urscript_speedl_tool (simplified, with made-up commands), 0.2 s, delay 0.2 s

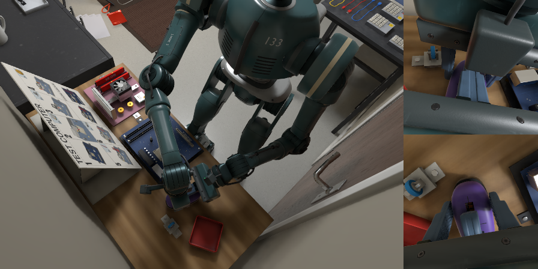R -1 854 222, 0 100 0, -38 0 93, 55. L 8 833 224, -83 44 -34, -38 -1 92, 0. Base. Camera 891, 9 88 47, 100 -10 0

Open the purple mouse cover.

right: speedl(in_tool([0.001, 0.000, -0.063, 0.00, 0.00, 0.00]), a=5)
right: rq_move(150)
left: speedl(in_tool([0.049, 0.001, -0.116, 0.00, -0.21, -0.01]), a=5)
left: rq_move(254)
set_base([0.000, 0.000, 0.00])
